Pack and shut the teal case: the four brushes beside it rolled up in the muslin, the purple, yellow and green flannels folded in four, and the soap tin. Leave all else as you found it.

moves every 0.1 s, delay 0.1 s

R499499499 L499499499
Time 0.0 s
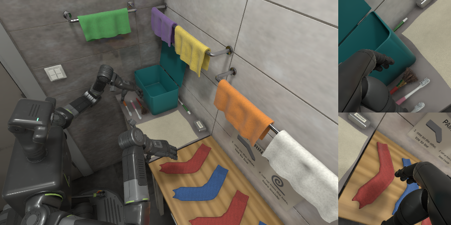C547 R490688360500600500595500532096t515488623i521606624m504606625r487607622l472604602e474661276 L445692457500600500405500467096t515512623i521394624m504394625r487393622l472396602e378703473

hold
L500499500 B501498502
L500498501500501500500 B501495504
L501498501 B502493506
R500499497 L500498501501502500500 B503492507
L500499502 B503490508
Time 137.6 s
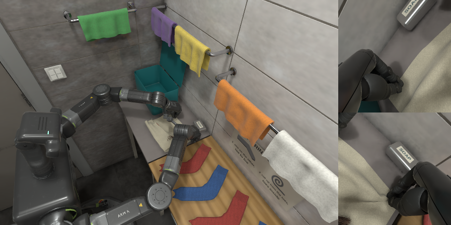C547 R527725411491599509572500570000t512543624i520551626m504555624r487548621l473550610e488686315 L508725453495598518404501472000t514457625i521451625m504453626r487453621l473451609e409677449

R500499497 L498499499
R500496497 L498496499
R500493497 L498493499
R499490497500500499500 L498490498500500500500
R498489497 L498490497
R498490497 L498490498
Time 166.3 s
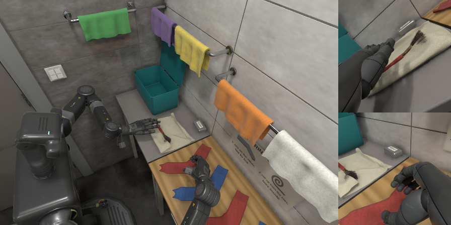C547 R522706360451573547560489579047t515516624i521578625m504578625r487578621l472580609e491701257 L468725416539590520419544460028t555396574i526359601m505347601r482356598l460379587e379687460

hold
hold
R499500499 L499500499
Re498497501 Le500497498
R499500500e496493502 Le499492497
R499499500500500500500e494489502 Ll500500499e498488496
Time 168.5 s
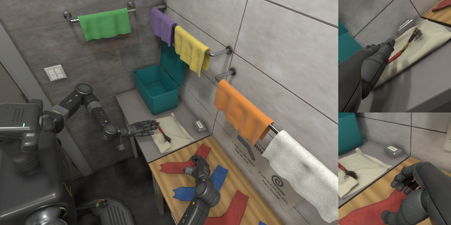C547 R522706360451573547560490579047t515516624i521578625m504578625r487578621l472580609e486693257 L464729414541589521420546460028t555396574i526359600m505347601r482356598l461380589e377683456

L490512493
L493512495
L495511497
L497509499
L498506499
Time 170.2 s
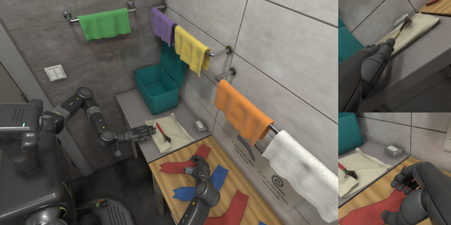C547 R522706360451573547560490579047t515516624i521578625m504578625r487578621l472580609e486693257 L461736412542588521421547461028t555396574i526359601m505347601r482356598l461379588e376687455

Li500500499
L499501499i501496495
hold
L499501500
Li500496495
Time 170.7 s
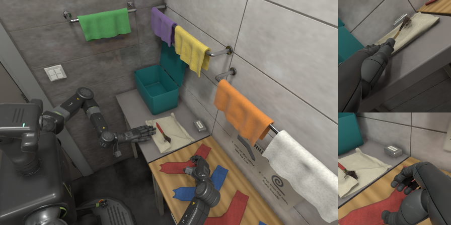C547 R522706360451573547560490579047t515516624i521578625m504578625r487578621l472580609e486693257 L461736412542588521421547461028t555396574i527360601m505347601r482356598l461379588e376688455

L499500500
hold
hold
L499500499499500499500
L500500498498500499500
L500500498496500498500
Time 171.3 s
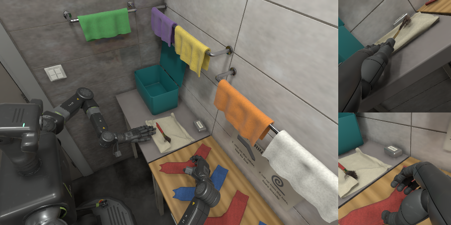C547 R522706360451573547560490579047t515516624i521578625m504578625r487578621l472580609e486693257 L461737412542588520421547460028t555396574i526359601m505347601r482356598l461379588e375688455

L501501498495500498500
L501502498495500498500
L501501497495500498500l500501500
L500500497495501498500
L500500498
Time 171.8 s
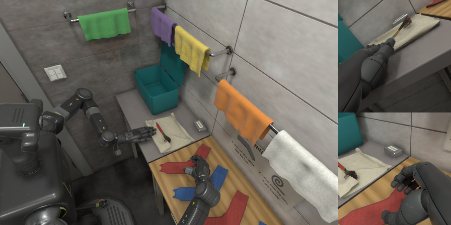C547 R522706360451573547560490579047t515516624i521578625m504578625r487578621l472580609e486693257 L462738411545588512423545456028t555396574i526359600m505347601r482356598l461381590e373689455

L500500499498500499500l499496495
hold
hold
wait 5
L499500500
hold
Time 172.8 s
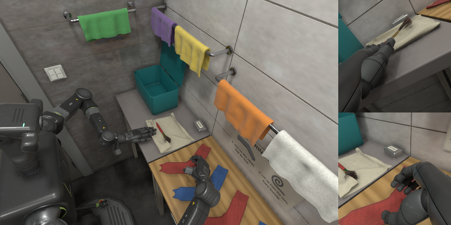C547 R522706360451573547560490579047t515516624i521578625m504578625r487578621l472580609e486693257 L462738410546588510423545455028t555396574i526359600m505347601r482356598l461379588e373689455

L499501499
hold
hold
L499500500
hold
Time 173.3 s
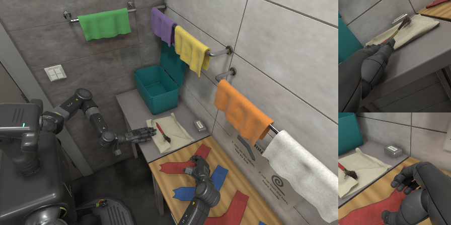C547 R522706360451573547560490579047t515516624i521578625m504578625r487578621l472580609e486693257 L462739410546588510423545455028t555396574i526359600m505347601r482356598l461379588e373689455

hold
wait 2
L500500499
hold
L500501499
hold
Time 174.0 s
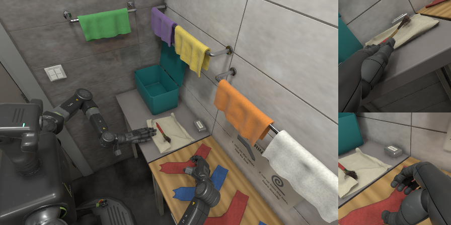C547 R522706360451573547560490579047t515516624i521578625m504578625r487578621l472580609e486693257 L462739410546588510423545455028t555396574i526359600m505347601r482356598l460379588e373690455

L499500500
L499500500i500501500m500500501
L499501500l500501500
hold
Li501496495
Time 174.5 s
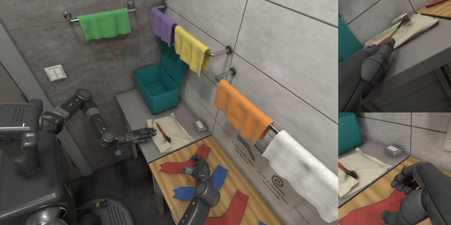C547 R522706360451573547560489579047t515516624i521578625m504578625r487578621l472580609e486693257 L462740410546588510423546455028t555396574i526360602m505346601r482355598l461381590e373690455

Li501495494l499496495
Li501495493m500501501
Li500500499
Li500500499m499502502
Li500501500
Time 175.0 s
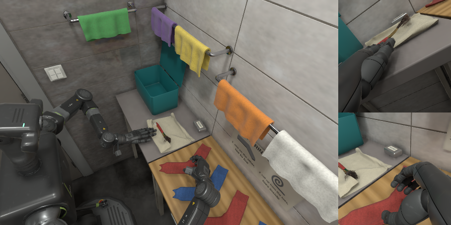C547 R522706360451573547560490579047t515516624i521578625m504578625r487578621l472580609e486693257 L462740410546588510423546455029t555396574i526359600m505346601r482355598l461379588e373690455

Lm499502503
L501500500i500496494m499502503
L503500501i500496493m500503503
L505500502i501496493
L505500503i500500499m500504503
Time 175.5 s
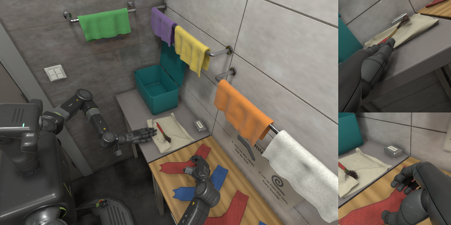C547 R522706360451573547560490579047t515516624i521578625m504578625r487578621l472580609e486693257 L463740411546588511423546455029t555396574i526358599m504346601r482355597l460379588e374690455

L505500503m500503502
L505500503i500501500
L505500503i501497496m499503503
L505501503i501496495
L505501502i501496494m499503504
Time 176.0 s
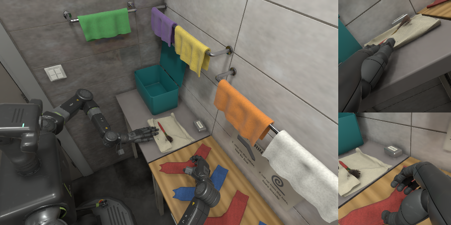C547 R522706360451573547560489579047t515516624i521578625m504578625r487578621l472580609e486693257 L466740412547588511423546456028t555396574i527359600m504348602r482354596l460379588e375690455

L505500502i500499497r500501502
L503500502i500500499m500501502
Lm500502503r500502503
Li500500499m500500501r500500501
Li500500498r500501501
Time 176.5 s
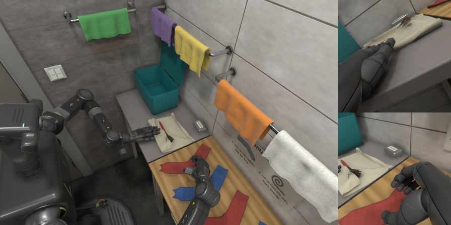C547 R522706360451573547560490579047t515516624i521578625m504578625r487578621l472580609e486693257 L468740413547588511423546456028t555396574i527359600m504348604r482354596l460379588e375690455

Li500496494r500502502
Li500496494m500500499r500502502
Li500495493m500499499
Li500497496r500503502
Li500498498r500501501
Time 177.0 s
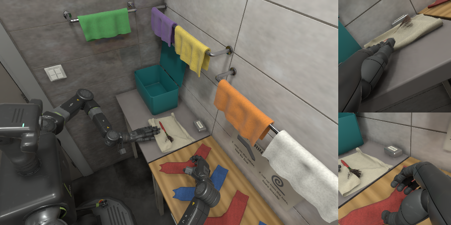C547 R522706360451573547560489579047t515516624i521578625m504578625r487578621l472580609e486693257 L468740413547588511423547456030t555396574i527357598m504346602r483355598l460379588e375690455

Lm500499498
Lr499501500
Li500498498r499501500l500501500
Lm500499498r499501499
Lr499500498
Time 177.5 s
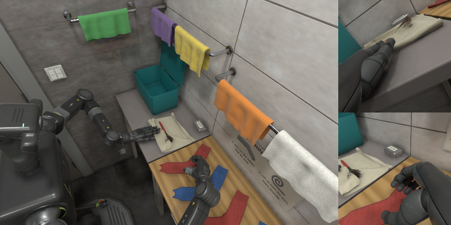C547 R522706360451573547560490579047t515516624i521578625m504578625r487578621l472580609e486693257 L468740413547588511423547456030t555396574i527355596m504348604r482355598l461381590e375690455

Lr499499497l499496495
Lm500497496r499500498
Lm501497495r499498495
Lm501498496r499498496
Lm501498495r499497494
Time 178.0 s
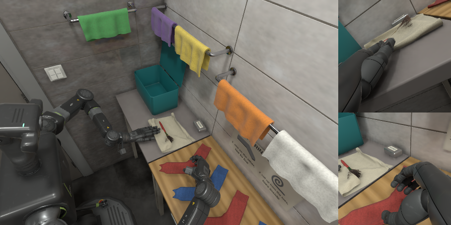C547 R522706360451573547560490579047t515516624i521578625m504578625r487578621l472580609e486693257 L468740413547588511423546456030t555396574i527356596m504347603r482354596l460379588e375690455

Lm501498494r499497493
Lm500498495r500497494
Lm500501501r501502503
Lm499503505r501505508
Lm500502504r501504507
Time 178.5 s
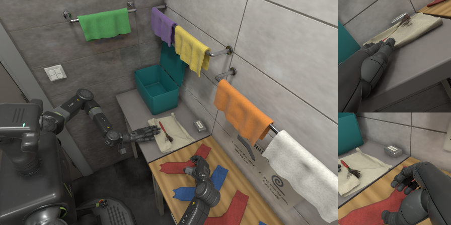C547 R522706360451573547560489579047t515516624i521578625m504578625r487578621l472580609e486693257 L468740413546588510423545455031t555396574i527356596m505346600r482353594l460379588e375690455

L499496499m500501503r500503504
L499494499m500500501
L498489499r500502502
L498485499r500501501
L500481500500500501500
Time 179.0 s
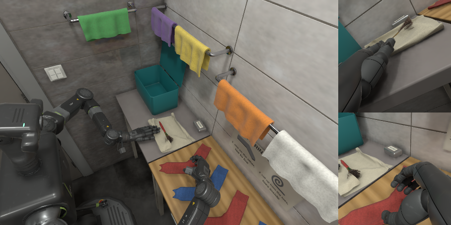C547 R522706360451573547560490579047t515516624i521578625m504578625r487578621l472580609e486693257 L467736413546588510423545455030t555396574i527356596m505347602r482356598l460379588e375688455

L503480501500500503500r500499500
L510477504500500507500
L516475506499501511500e517476502
L521473507498501513500r500500499e521472501
L522472508498501513500r500499498e522473499
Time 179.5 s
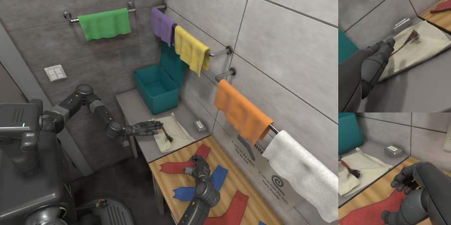C547 R522706360451573547560490579047t515516624i521578625m504578625r487578621l472580609e486693257 L473726415534594509417534455030t555396574i527356596m505347602r482355598l460379588e380679456

L522472508499501513500r500500499e523475497
L522473508499501513500
L519476506498501512500r500501501
L514481504498500509500
L507488502499500505500
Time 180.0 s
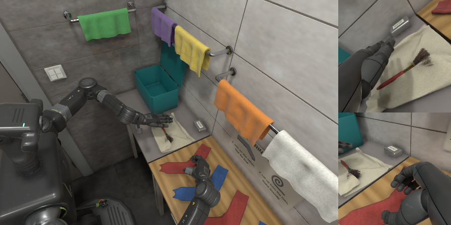C547 R523707360451573547560490579047t515516624i521578625m504578625r487578621l472580609e486693257 L482714418513599506411514456030t555396574i527356596m505347602r482355597l460379588e391668454

L502494501
Ll500501500
hold
hold
Ll499496495
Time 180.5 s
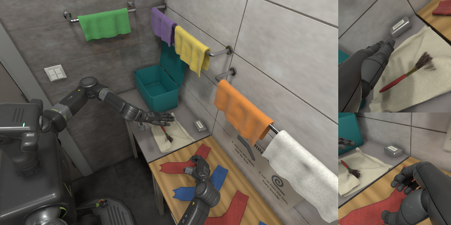C547 R522706360451573547560490579047t515516624i521578625m504578625r487578621l472580609e486693257 L483713419512599505411513456030t555396574i527356596m505347602r482355597l461382591e392668454

hold
hold
L499500500
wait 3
Lt501500500i500501501
Lt514512507i499507508m500504504r500501501
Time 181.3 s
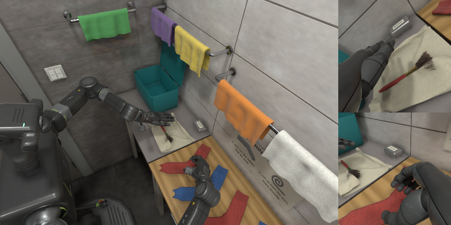C547 R522706360451573547560490579047t515516624i521578625m504578625r487578621l472580609e486693257 L483713419512599505411513456030t555396574i526356596m505347602r482355597l460380588e392668454

Lt523538524i497517516m500516513r501507508l501498498
Lt509568541i496525520m499531519r503519516l504504505
Lt471587544i496525517m499532516r504528519l508511511
Lt441581526i498518510m500530509r504528515l509515513
Lt449549509i499513506m500517504r503519509l507510508
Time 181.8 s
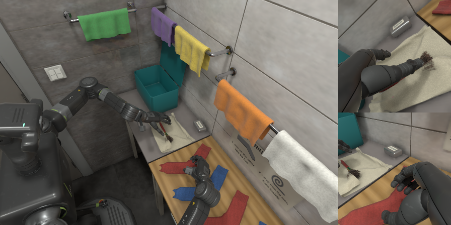C547 R522706360451573547560490579047t515516624i521578625m504578625r487578621l472580609e486693257 L483713419512599505411513456078t557476622i522385620m504381623r486379616l466387596e392668454

Lt472524498l504506504
Lt489509498
Lm500501500r500501500l501501501
L500499500t498500500i500501501m500502500r500502500l500499500
L500500500500500501500
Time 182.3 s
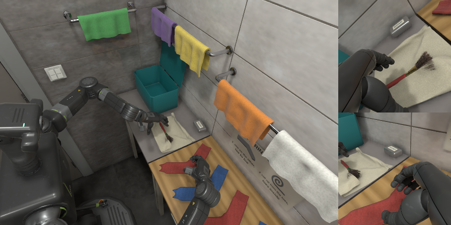C547 R522706360451573547560490579047t515516624i521578625m504578625r487578621l472580609e486693257 L483713419512599505411513456096t515512623i521394624m504393625r488393622l472397603e392668454

L501502501499500503500t500497501i500503501m500504500r500503500l500501501
L503505501499500504500t500496501i500504501m500502500
L504506501498500504500t500499500l500501500
L504507501498500504500t500498500m500501500r500503500l500502501
L504507501498500504500t500492502i500504501m500503501r500505500l500502501
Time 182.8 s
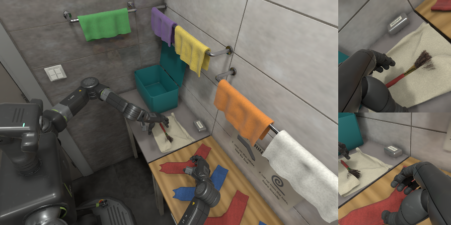C547 R522707360451573547560490579047t515516624i521578625m504578625r487578621l472580609e486693257 L485715419506600503411507456095t515508624i521399626m504397625r488397622l472400604e394668453

L503507501498500504500t500496500i500503500m500504500r500502500
L503508501498500503500t500495501i500502500m500501500r500502500
L501509500499501502500t500503499i500498499r499500500
L500510500t500499500i499500500m500501500r500502500
L499509500t500492501i500504501m500504500r500501500
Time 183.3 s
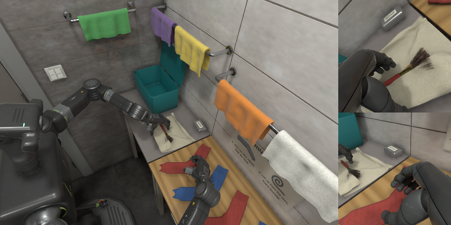C547 R522706360451573547560490579047t515516624i521578625m504578625r487578621l472580609e486693257 L486720420500600501410501456089t515504625i521401625m504399625r488400622l473402606e396670452

L499508500t500500499i500501500m500503500r500501500l500499500
L499507500t500499500i500501500m500501500
L500505500t500505499i500498499
hold
hold
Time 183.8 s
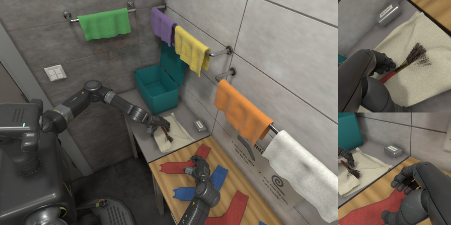C547 R522706360451573547560490579047t515516624i521578625m504578625r487578621l472580609e486693257 L486724420501600501410501456085t515502625i521403625m504402625r488401622l472402606e396672452

Lt500501500
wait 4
L499499500t500499500i500502500r500501500l500501500
Lt500494501i500504501m500502500r500503500l500502501
L500499500t500498500i500502500r500502500l500499499e501497500
L501499500t500498500i500502500m500501500r500504500l500502501
L501499501500499500500t500495500i500503500m500501500r500505500l500505502
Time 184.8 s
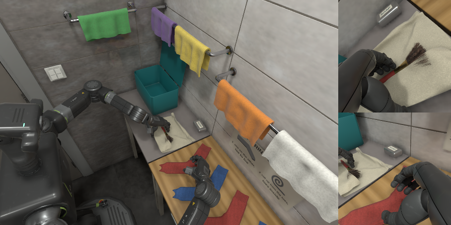C547 R522707360451573547560490579047t515516624i521578625m504578625r487578621l472580609e486693257 L487724420501600501410501456081t515500625i521405626m504404625r488404622l472403606e397671452

L501499501t500497500i500504500m500505500
Lt500498500l500503501
L501499500t500498500i500503500m500505500r500503500l500502501
Lt500499500i500501500m499500500r500505500l500503501
L501499501t500494500i500503500m500501500l500504501
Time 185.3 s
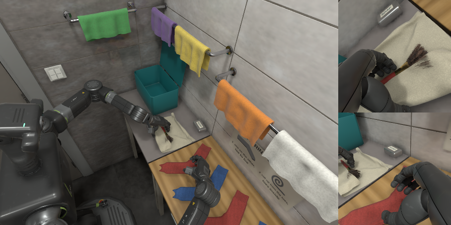C547 R522706360451573547560489579047t515516624i521578625m504578625r487578621l472580609e486693257 L487724420500600501411501455072t515497625i521410625m504409625r488410622l472408608e397671451

Lt500498500i500503500m500504500r500502500l500502501
L501498500t500498500i500505500m500505500r500502500l500502500
L501498500500500501500t500498500i500503500m500505500
Li500501500m501500500r500504500l500504500
L501499501499500501500t500493500i500503500m500501500r500504500l500503500
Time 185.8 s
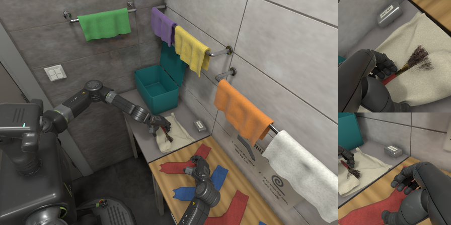C547 R522706360451573547560490579047t515516624i521578625m504578625r487578621l472580609e486693257 L488724421500600501410500455064t515493625i521415625m504414625r488414622l472413609e398671451

L501499501498500502500t500498500i500504500m500505500r500504500l500503500
L502498502498500504500t500497500m500505500
L502497502498500505500t500497500i500504500m500505500r500503500l500503500
L503497502497500505500m500504500l500502500
L502498501497500505500t500497500i500504500m500505500r500503500l500503500
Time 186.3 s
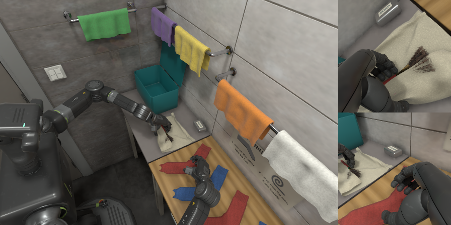C547 R522706360451573547560490579047t515516624i521578625m504578625r487578621l472580609e486693257 L489724421494600497411493455054t515488625i521420625m504419625r488420622l472418609e400670450

L502498501497500505500t500497500
L502497501497500505500m500501500r500505500l500505500
L502497502497500506500t500493499i500504500m500501500r500506500l500506500
L503497501498500506500t500496500i500504500m500504500r500504500l500504500
L503498501498500506500t500499500i500501500m500501500r500502500
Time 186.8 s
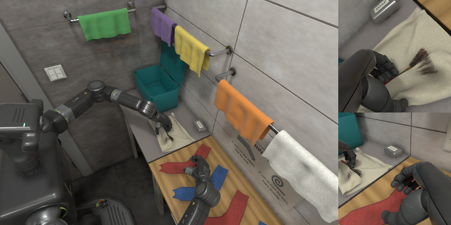C547 R522706360451573547560490579047t515516624i521578625m504578625r487578621l472580609e486693257 L490723422484598492412482456043t515482624i521425625m504423625r488426622l472424609e404669448

L502498501497500505500t500496500i500502500m500502500r500504500l500504500
L502498501496500506500t500498500m500502500r500501500l500501500
L502498502496500508500t500497500m500501500r500504500l500504500
L502498502496500509500t500493498i500505499m500503499r500504500l500504500
L502498501496500508500t500499500i500501500m500501500r500501500l500501500
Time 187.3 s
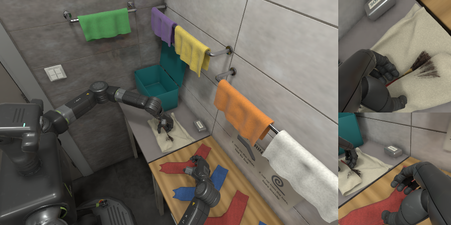C547 R522706360451573547560490579047t515516624i521578625m504578625r487578621l472580609e486693257 L492722422472595486415469458037t515479625i521428625m504427625r488430622l472428609e409669444

L502498501496500508500t500496500i500502500m500502500r500498500l500498500
L502498501496500508500t500501501r500498500e514496489
L502498501496500508500t500498500
L502498502496500508500t500494499i500504500m500502500r500501500l500501500
L502498502496500508500t500499500i501500500m499500500
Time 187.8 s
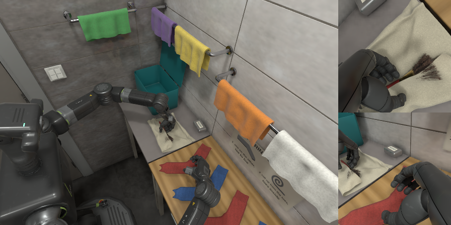C547 R523706360451573547560489579047t515516624i521578625m504578625r487578621l472580609e486693257 L493722423459589480421454460031t515475624i521431625m504429625r488430622l472427609e416667439

L502498501496500508500t500495499i500502500m500501500
L501498500497500507500t499503500i500499500m500502500
L500499500497500505500
hold
hold
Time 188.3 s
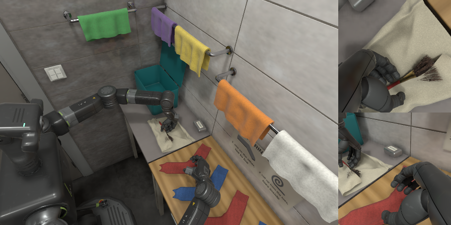C547 R523707360451573547560490579047t515516624i521578625m504578625r487578621l472580609e486693257 L493721423449582474427442464028t515474624i521432625m504431625r488430622l472429609e421668434

hold
L498498500502500498500t500501500i500499500m500499500r500499500l501499500
L497498500503500496500t500503500i500497500m500497500r500498500l501497500
L495499500504500494500
L494499499504500492500t500503500i500497500m500497500r500497500l500497500
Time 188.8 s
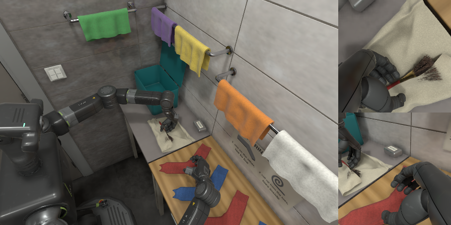C547 R523706359451573547560489579047t515516624i521578625m504578625r487578621l472580609e486693257 L493721423451584477425446462032t515477624i521430625m504430625r488429622l473427609e419667437

L494499498504500490500t500503500i500498500m500497500
L494499498505500490500i500497500m500497500r500497500l500498500
L494499499505500490500i500498500l500498500
L495499499505500490500
L496500499505500490500e487498510
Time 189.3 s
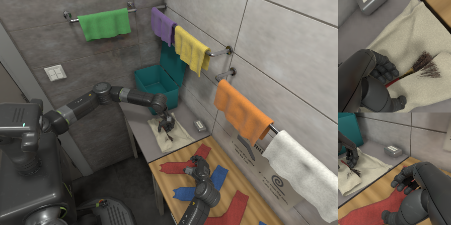C547 R522706360451573547560490579047t515516624i521578625m504578625r487578621l472580609e486693257 L491722423466593484417463458039t515480624i521426625m504426625r488425622l473424609e410668444

L497501499505500490500t501499500i500501500l500501500
L497501499504500490500t501500500m500501500
L497501499504500490500m500501500r500501500
L497502499505500491500
L497501499505500491500
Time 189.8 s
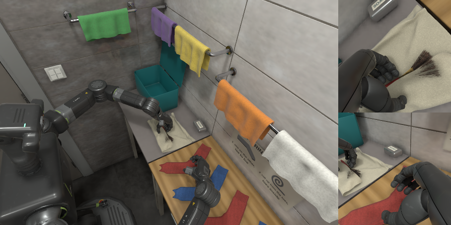C547 R522706360451573547560489579047t515516624i521578625m504578625r487578621l472580609e486693257 L491723423483598492412481456038t515480624i521427625m504426625r488426622l473424609e404668448

L498501499504500492500
L498500499503500494500
L498500499
hold
Lt500500501
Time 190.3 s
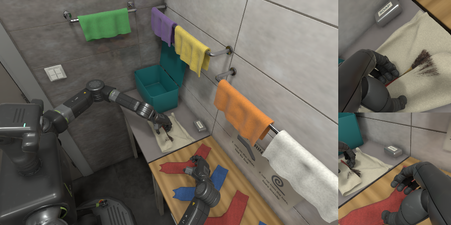C547 R522706360451573547560490579047t515516624i521578625m504578625r487578621l472580609e486693257 L491724423493600497411492455038t515480624i521427625m504427625r488426622l473424609e401669450

hold
Lt499500501
hold
hold
hold
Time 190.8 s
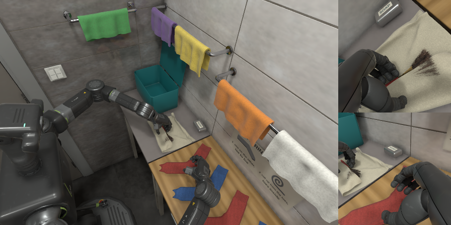C547 R522706360451573547560490579047t515516624i521578625m504578625r487578621l472580609e486693257 L491723423492600497411492455038t515480625i521427625m504427625r488426622l473424609e401669449

L500500500t500498499i500501500m500501500r500501500l500501500
L500500501t500496499i500503500m500503500r500503500l500503500
L501500501499500501500t500495499i500501500m500501500r500505500l500505500
L502499501499500502500t501491499i500503500m500501500
L502500501499500502500t501488498i500504499m500502499r500503500l500503500
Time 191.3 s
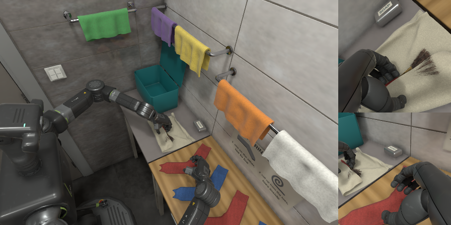C547 R522706360451573547560489579047t515516624i521578625m504578625r487578621l472580609e486693257 L491723423491600496411490456034t515477624i521429625m504428625r488430622l472428609e402669449

L502500501499500502500t501492499i500503500m500501500r500503500l500502500
L502501502498500502500t501492498i500504499m500503499r500503500l500503500
L502500501498501502500t500498500i500502500m500502500r500503500
L502499501499500502500t500498500m500502500l500502500
L502498501499500503500i500501500l500502500
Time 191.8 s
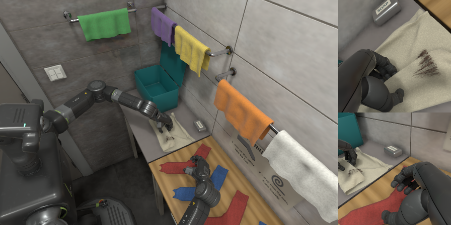C547 R522707360451573547560490579047t515516624i521578625m504578625r487578621l472580609e486693257 L492724423487599494411486456020t516467623i521434625m504431624r488434622l472432609e404669448

L503498501497500506500t500495499i500503500m500502500r500502499l500502500
L503498501495500509500t500498500i500502500l500502500
L503498502495500510500t500495499i500503500m500503500l500502500
L503498502495500510500t499503502i500502501m500503501r500503500l500502500
L502498502495500511500i500503501m500504501
